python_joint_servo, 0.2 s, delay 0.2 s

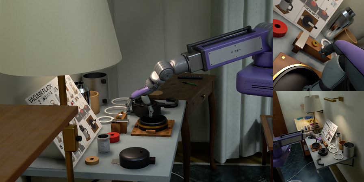R joints -48 79 40 -28 -50 48, 504 417 67, 2 1 -100, 98 21 2, 90, tips 17 -6 122, 21 99 120, 5 97 123, -9 31 78, -19 32 70. Torso joints 706. Base. Camera -424 1931 694, 50 -82 -28, -86 -52 -4
arm.servo_j([-0.830, 1.378, 0.040, -0.484, -0.872, 0.843])
arm.gripper.move(0.090)
arm.move_thumb(0.017, -0.006, 0.122)
arm.move_index(0.021, 0.099, 0.120)
arm.move_middle(0.005, 0.097, 0.123)
arm.move_ring(-0.009, 0.031, 0.078)
arm.move_little(-0.019, 0.032, 0.070)
torso.move(0.706)
base.move(0.000, 0.000, 0.000)

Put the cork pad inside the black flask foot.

arm.servo_j([-0.831, 1.383, 0.041, -0.481, -0.875, 0.836])
arm.gripper.move(0.093)
arm.move_thumb(0.015, -0.007, 0.122)
arm.move_index(0.024, 0.102, 0.120)
arm.move_middle(0.006, 0.102, 0.122)
arm.move_ring(-0.008, 0.031, 0.078)
arm.move_little(-0.018, 0.032, 0.070)
